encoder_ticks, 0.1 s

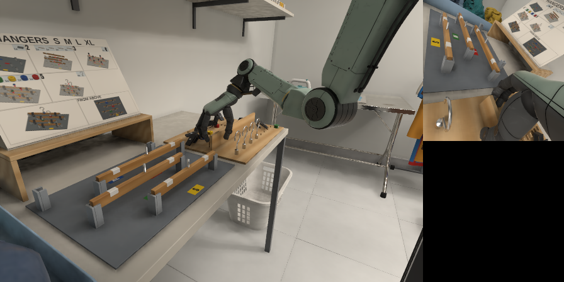R joints 15 9 98 36 -96 -69, 545 3 55, -1 0 -100, 48 88 0, 55, tips 19 19 148, 31 93 150, 8 93 149, -13 48 80. Torso joints 683. Base. Camera -43 576 346, 68 -64 -36, -68 -74 2
2221,2151,3160,2459,959,1265,55,19,19,148,31,93,150,8,93,149,-13,48,80,683,0,0,2048

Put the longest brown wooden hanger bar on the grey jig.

2221,2145,3132,2457,989,1244,55,19,19,148,31,93,150,8,93,149,-13,49,80,683,0,0,2048
